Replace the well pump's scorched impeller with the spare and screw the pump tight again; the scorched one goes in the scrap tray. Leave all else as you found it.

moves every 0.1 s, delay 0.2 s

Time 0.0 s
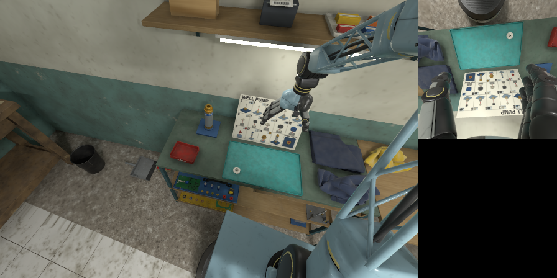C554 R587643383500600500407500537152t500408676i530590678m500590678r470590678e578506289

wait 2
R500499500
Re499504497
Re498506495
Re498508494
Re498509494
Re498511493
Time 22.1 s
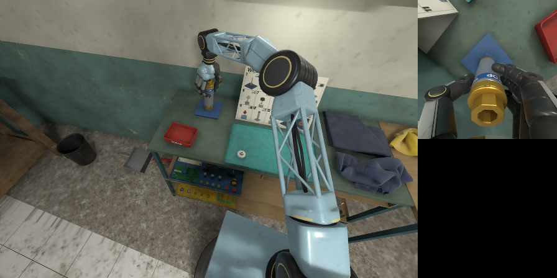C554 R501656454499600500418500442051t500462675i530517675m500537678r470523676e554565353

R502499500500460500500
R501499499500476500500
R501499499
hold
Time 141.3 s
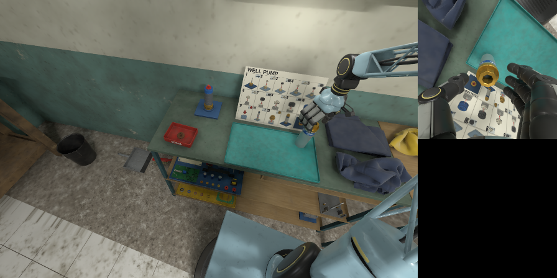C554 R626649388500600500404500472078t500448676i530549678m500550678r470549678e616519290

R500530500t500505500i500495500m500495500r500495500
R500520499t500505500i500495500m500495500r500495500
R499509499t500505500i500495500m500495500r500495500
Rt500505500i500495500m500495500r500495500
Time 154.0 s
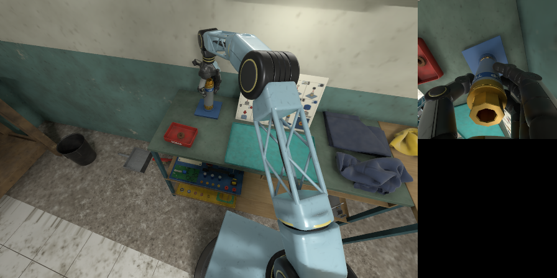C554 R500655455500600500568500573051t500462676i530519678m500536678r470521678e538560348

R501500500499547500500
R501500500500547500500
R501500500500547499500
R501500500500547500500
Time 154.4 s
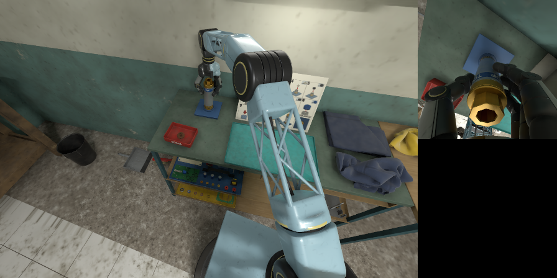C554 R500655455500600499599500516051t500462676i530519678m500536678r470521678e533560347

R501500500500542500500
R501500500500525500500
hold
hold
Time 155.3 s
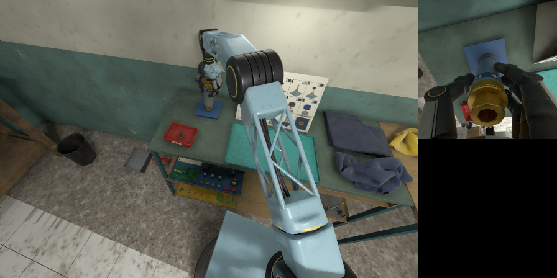C554 R501655455500600500589500454058t500459676i530522677m500541678r470524678e528560346

Rt500502500i500506501m500499500r500504501
Rt500506500m500496499
Rt500506500
hold
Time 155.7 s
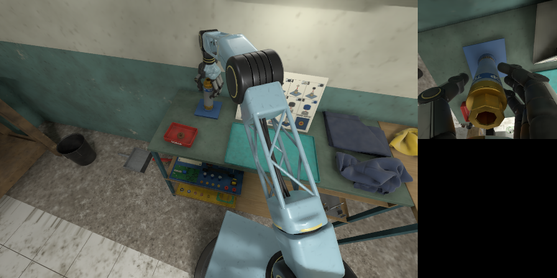C554 R501656455500600500588500453076t500448676i530530677m500547678r470531678e528560345

hold
hold
R500500500500481500500
R500500500500462500500
R501500500500453500500e514500504
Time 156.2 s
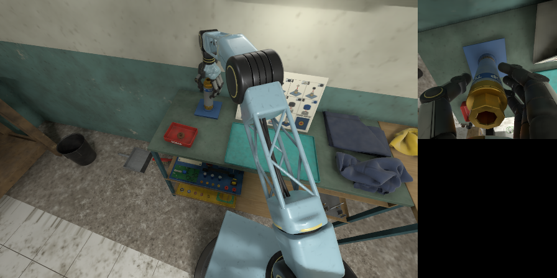C554 R501656455500600500589500455069t500453676i530530678m500545678r470531678e528560346

R501499500500452500500
R500499500500452500500
R500500499500452500500
R500500499500453501500
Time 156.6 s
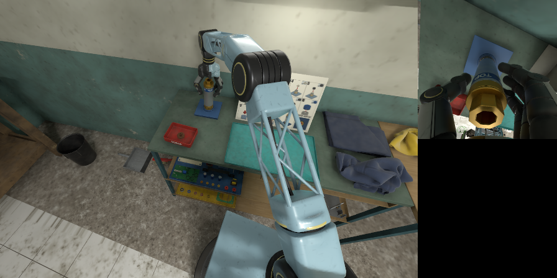C554 R501656455500600500598500519069t500453676i530530678m500545678r470531678e532560347

R501499500500453501500
R500499500500453500500
R499500499500454500500
R499500499500454500500
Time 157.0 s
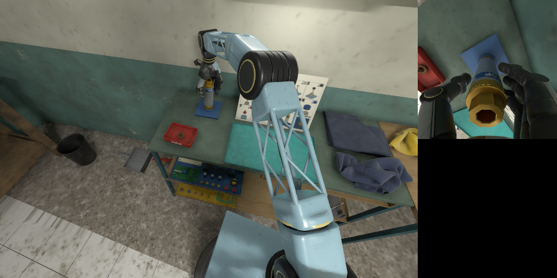C554 R501656455500600500565500576069t500453676i530530678m500545678r470531678e537560348

R501500500500454500500
R501500500500454500500
R500500499499454500500
R500500499500454500500e513504504
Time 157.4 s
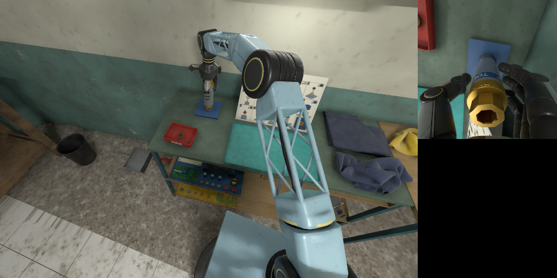C554 R501656455500600500513500599069t500453676i530530678m500545678r470531678e541561349

R501500500500455500500
R501499500500455500500
R500499500500454500500
R499500500500454500500
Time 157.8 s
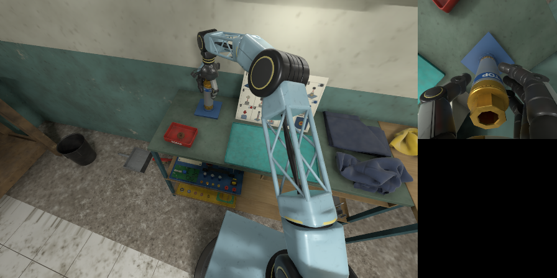C554 R501656455501600500443500582069t500453676i530530678m500545678r470531678e545562351

R501500500500454500500
R501500500499454500500
R500500500499454500500
R500500500500455500500
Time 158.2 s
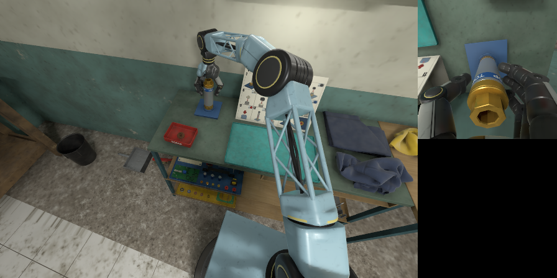C554 R501656455500600501405500530069t500453676i530530678m500545678r470531678e549564352

R500499500500454500500
R500499499500454500500
R501500500500454501500e512507505
R501501500500454501500
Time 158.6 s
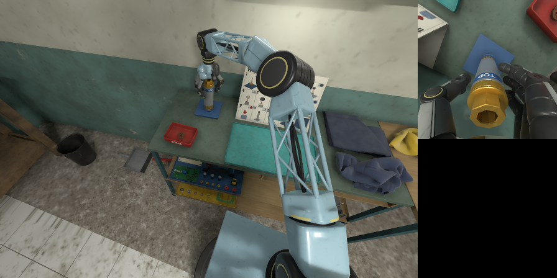C554 R500656455500600500406500466069t500453676i530530678m500545678r470531678e552566353

R501500500500454500500
R500499500500455500500
R499500500500466500500
R500500500500483500500
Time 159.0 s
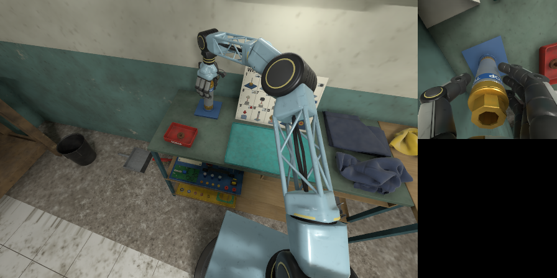C554 R501656455500600500446500416069t500453676i530530678m500545678r470531678e556568355

hold
hold
Rt500502500i500498500m500498500r500498500
Rt500513501i500492500m500494502r500491499
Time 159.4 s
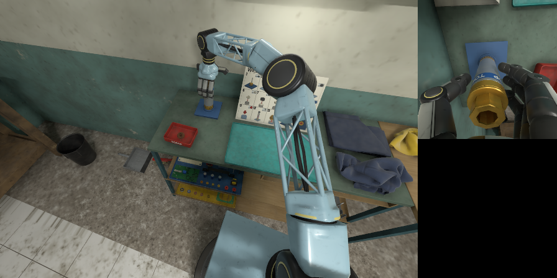C554 R501656455500600500467500406069t500453676i530531678m500545678r470531678e557570355

Rt500519498i500487496m500487498r500487496
Rt500520497i500487496m500487498r500487496
Rt500521495i500488496m500487498r500488496
Rt500523493i500488495m500487497r500488495
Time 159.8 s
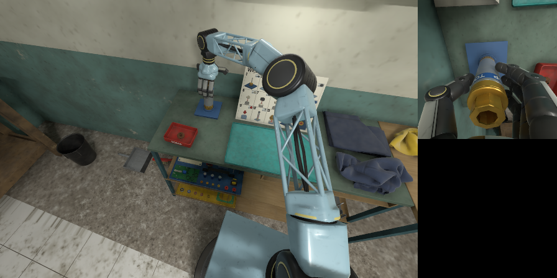C554 R501656455500600500466500406053t500462676i530522676m500538678r470523677e557570355

Rt500523493
Rr500488496
Ri500490496r500489496
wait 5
R500498500
hold
hold
R500498499500514500500
R500498499500529500500
R500498499500539500500e496496498
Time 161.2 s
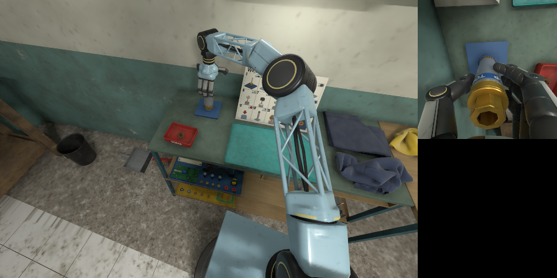C554 R501656455500600500466500406051t500463676i530520675m500537678r470522676e557570355

R500498499500543500500
R500498499500544500500
R500498499500545500500
R500498500500545500500
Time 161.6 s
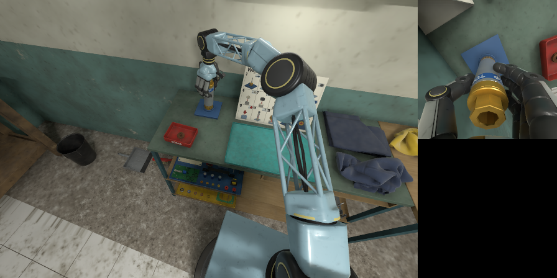C554 R501656455500600500432500427051t500463676i530520675m500537678r470522676e556568354

R500498500500546500500
R500498500500547500500
R500498500500547500500
R500498500500547500500
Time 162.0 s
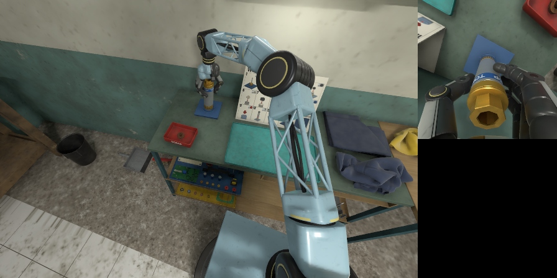C554 R500656455500600500400500490051t500463676i530520675m500537678r470522676e552565353

R500499500500547500500
R500499500500547500500e493496497
R500498500500547500500
R500499500500547500500
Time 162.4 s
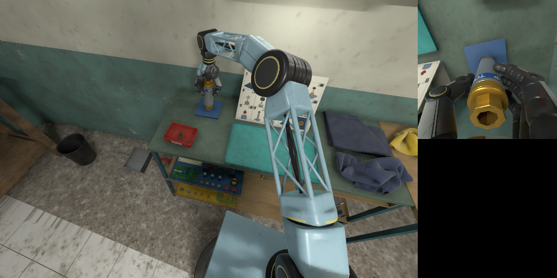C554 R500656455500600500412500547051t500463676i530520675m500537678r470522676e547563351

R500499500500547500500
R500498500500547500500
R500498500500547500500
R500499500500547499500
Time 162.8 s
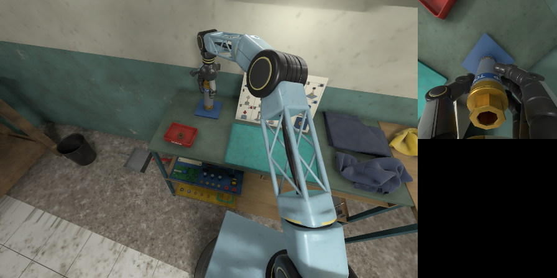C554 R500657455500600500459500591051t500463676i530520675m500537678r470522676e544562350

R500499500500547499500
R500499500500547500500
R501499500500547500500e493499498
R501499500500547500500
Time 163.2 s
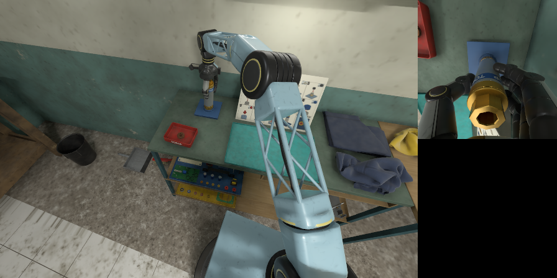C554 R500657455500600500533500594051t500463676i530520675m500537678r470522676e539561349

R501499500500547499500
R501498500500547500500
R501499500500547500500
R501499500500547500500
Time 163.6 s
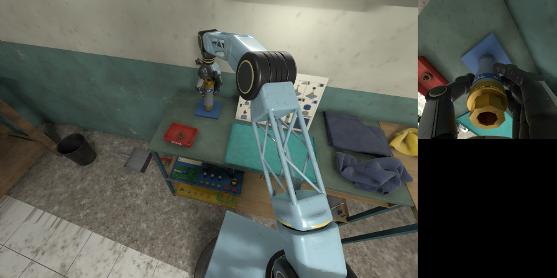C554 R500657455500600500584500554051t500463676i530520675m500537677r470522676e535561348

R501499500500547499500
R501499500500546499500
R501498500500541500500
R501498500500525500500
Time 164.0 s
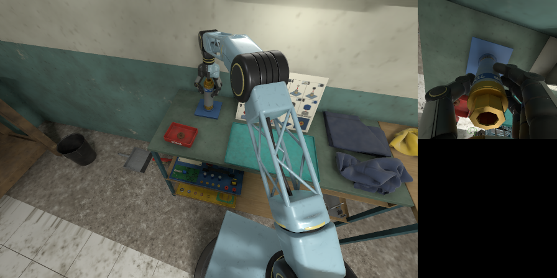C554 R500657455500600500600500490051t500463676i530520675m500537677r470522676e531560347

hold
hold
Rt500511497i500501499m500500499r500500499
Rt500486500i500505498m500510500r500507499
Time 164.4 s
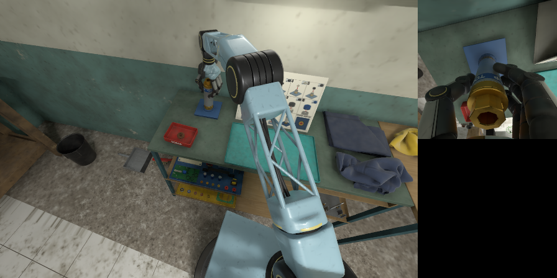C554 R500657455500600500588500453051t500463676i530520675m500537677r470522676e528560346

Rt500483499i500505498m500511500r500506498
Rt500482500i500505498m500512500r500505498
R500500499t500491500i500508500m500503500r500506500
Rt500501500i500507502m500498500r500503502
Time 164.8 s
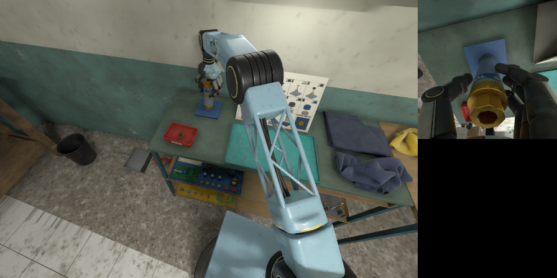C554 R501656455500600500589500454070t500453676i530524673m500546678r470527675e528560346

Rt500506500i500502502m500495500r500500502
Ri500498502r500498502
Ri500498502r500499502
Rm500499501
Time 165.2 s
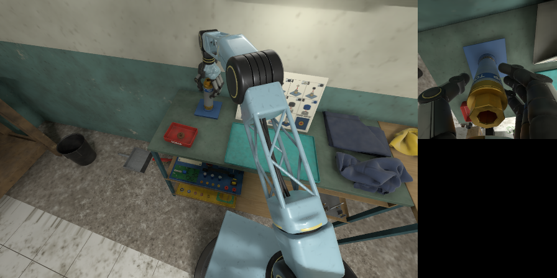C554 R500656455500600500589500454074t500449676i530531674m500546677r470531676e528560346

Ri500501502
Ri500502502
hold
hold
R500500500
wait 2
R500500500500481500500
R500500500500463500500
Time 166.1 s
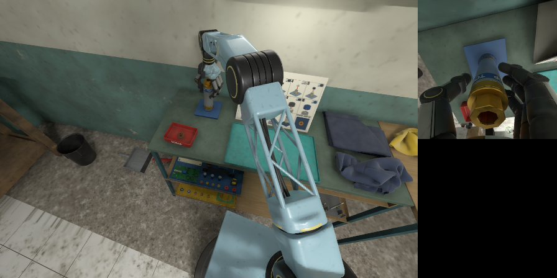C554 R500656455500600500589500454068t500453676i530531678m500544678r470530678e528560346

R501500500500453500500
R500500500500452500500
R500499499500452500500e514500504
R500500499500452501500
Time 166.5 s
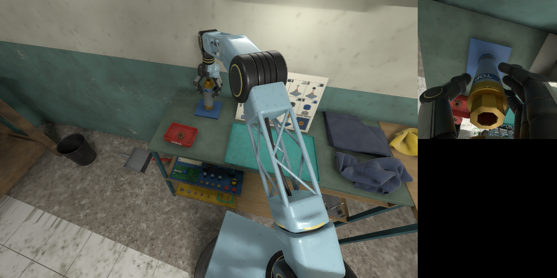C554 R500657455500600500600500502068t500453676i530531678m500544678r470530678e531561347

R500499499500452501500
R500500500500453500500
R500500500500453500500
R501500500500452500500
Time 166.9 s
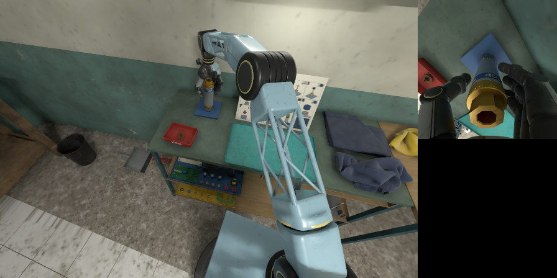C554 R500657455500600500581500558068t500453676i530531678m500544678r470530678e536561348

R501499499500453501500
R500499499500454500500
R500500499500454500500
R500500499500454500500
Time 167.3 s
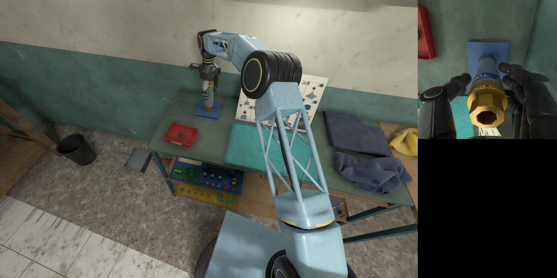C554 R500656455500600500520500598068t500453676i530531678m500544678r470530678e540561349

R501500500500454500500
R501499500500454500500
R500499500500454500500
R500499500500454500500
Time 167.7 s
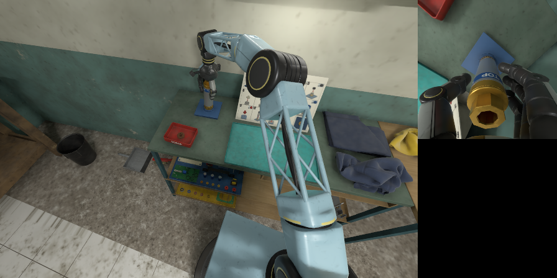C554 R500657455500600500455500590068t500453676i530531678m500544678r470530678e544562350

R501500500499454500500e512508505
R501500500499455500500
R501501500500455500500
R500500499500454500500
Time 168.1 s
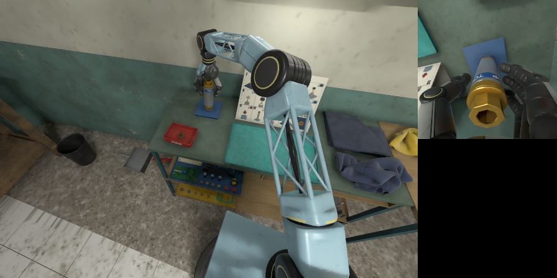C554 R500656455500600500414500551068t500453676i530531678m500544678r470530678e548564352

R500500499500454500500
R501500500500454501500
R501500500500454500500
R501499500500454500500
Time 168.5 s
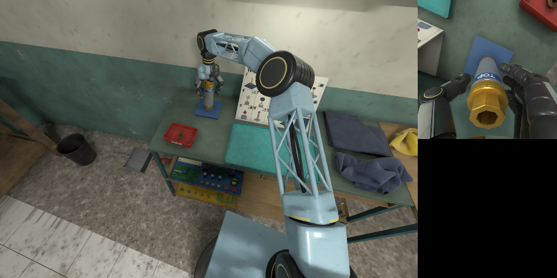C554 R500657455500600500402500481068t500453676i530531678m500544678r470530678e552566353

R499500500500454500500
R500499501500455500500e510509504
R501499501500455500500
R501500500500467500500
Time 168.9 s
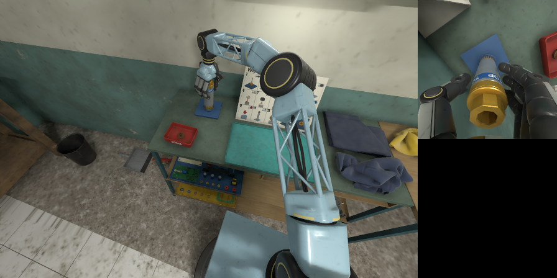C554 R501657455500600500428500430068t500453676i530531678m500544678r470530678e555568354

hold
R500500500500497500500
hold
R500500500
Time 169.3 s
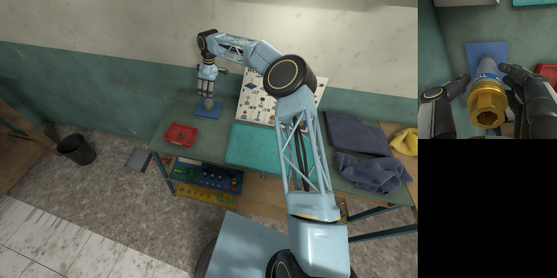C554 R501656455500600500466500406068t500453676i530531678m500544678r470530678e558570355

hold
hold
Rt500515500i500494501m500490500r500494501
Rt500513501i500487496r500487496
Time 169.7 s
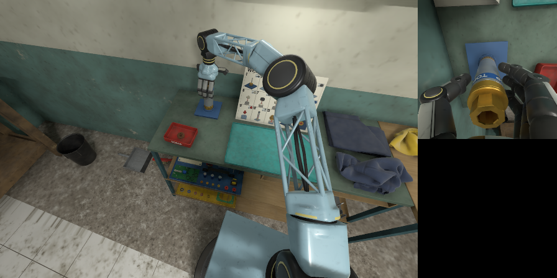C554 R501656455500600500466500406068t500453676i530531678m500544678r470530678e558570356

Rt500520497i500487496m500487498r500487496
Rt500520496i500487496m500487498r500487496
Rt500523493i500488495r500488495
hold
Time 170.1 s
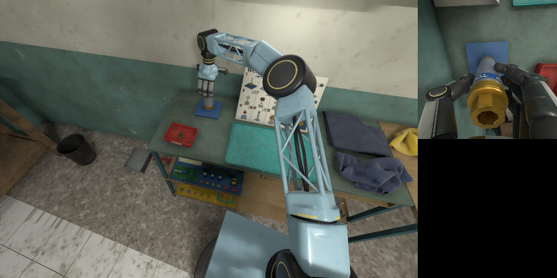C554 R501657455500600500466500406052t500462676i530521676m500538678r470523676e558570355

hold
Ri500490496m500487497r500488496
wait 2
R500499500500514500500
R500499500500528500500
R500499499500539500500
R500499499500543500500
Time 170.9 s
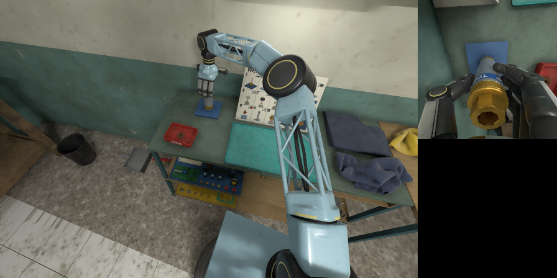C554 R501657455500600500460500408051t500463676i530519675m500537678r470523676e557570355

R500499500500545500500
R500499500500545500500
R500499500500545500500
R500499500500546500500
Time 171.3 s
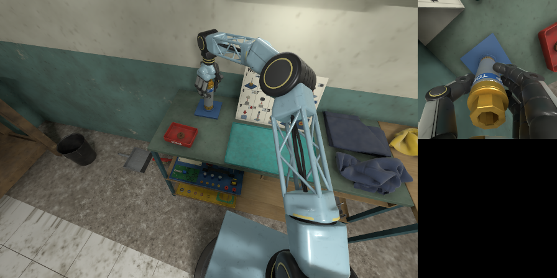C554 R501657455500600500416500445051t500463676i530519675m500537678r470523676e554567354

R500499500500547500500e493496498
R500499500500547500500
R500499500500547500500
R499499500500547499500
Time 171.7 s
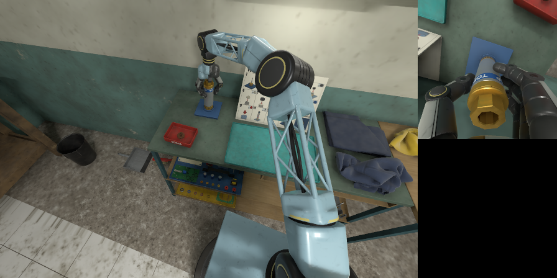C554 R501657455500600500400500507051t500463676i530519675m500537678r470523676e551565353

R500499501500547500500
R500499501500547500500
R500499501500547500500
R500499501500547499500
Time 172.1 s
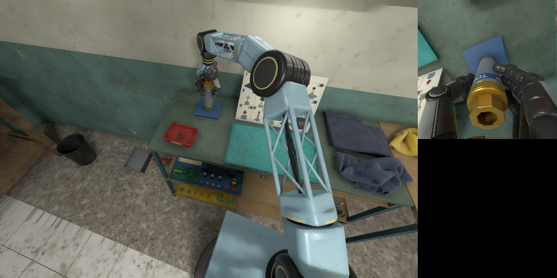C554 R500657455500600500421500561051t500463676i530519675m500537678r470522676e547563351

R500499500500547500500
R500499500500547500500
R501499500500547500500e493498498
R501499501500547499500
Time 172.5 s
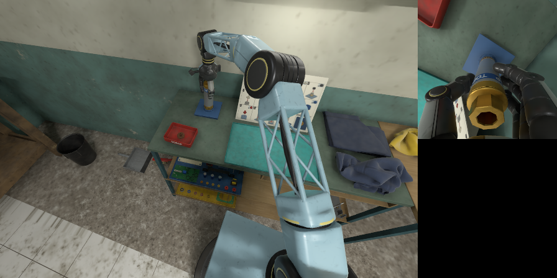C554 R500657455500600500475501597051t500462676i530519675m500537678r470522676e542562350

R501499501500547500500
R501499500500547500500
R501499500500547500500
R501499500500547499500
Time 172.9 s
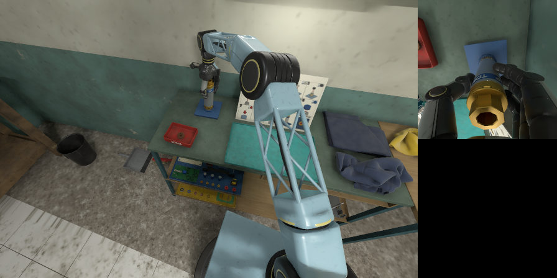C554 R500657455500600499548500588051t500462676i530519675m500537678r470522676e539562349

R501499500500547499500
R501499500500547500500
R501499500500546500500
R501499500500546500500
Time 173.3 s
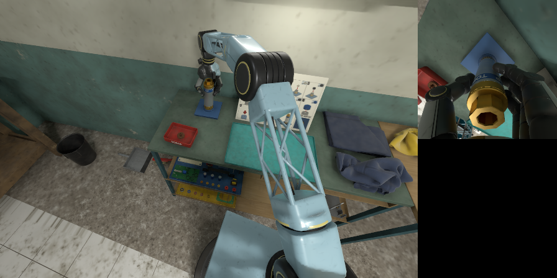C554 R500657455500600499589500547051t500463676i530519675m500537678r470522676e534561348

R501499500500547499500
R501499500500542499500
R501499500500525500500
hold
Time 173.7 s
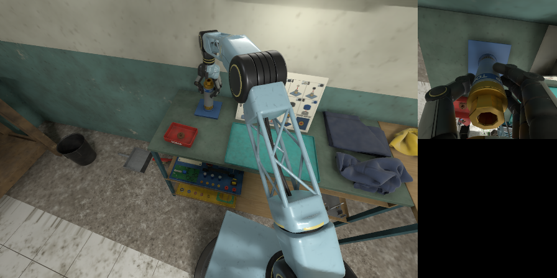C554 R500657455499600500598501483051t500463676i530519675m500537678r470522676e530561346

R501499500500501500500
hold
hold
Rt500489500i500506499m500509500r500507500
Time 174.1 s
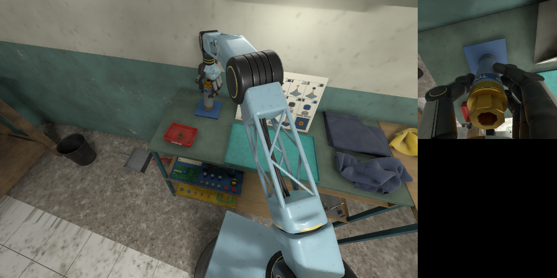C554 R500657455499600500588500453051t500463676i530519675m500537678r470522676e528561346

Rt500483500m500510500r500506499
Rt500482499m500511500
Rt500488499i500507499m500506500r500506498
Rt500500499i500508502m500499500r500505501
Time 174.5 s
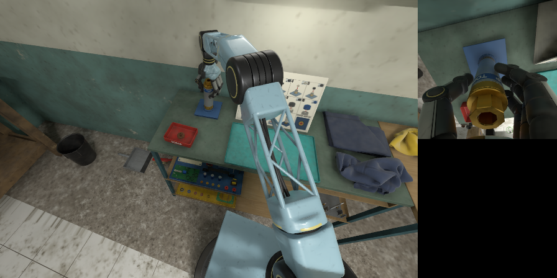C554 R501657455500600500589500453066t500454676i530523674m500544678r470527676e528561346

Rt500505500i500505502r500503502
Rt500507501i500501502r500499502
Ri500500502m500499500r500499502
Ri500500502
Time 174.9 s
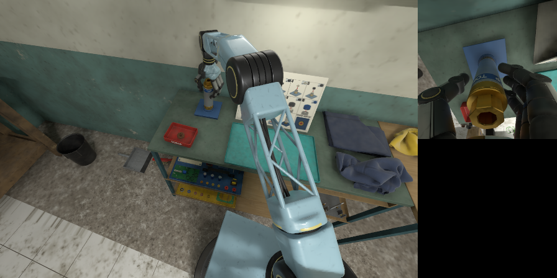C554 R501657455500600500589500454072t500450675i530530675m500545678r470532676e528561346

Rt500501500i500501502
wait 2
R500500500500481500500
R500500500500462500500e511500503
R500500500500453500500
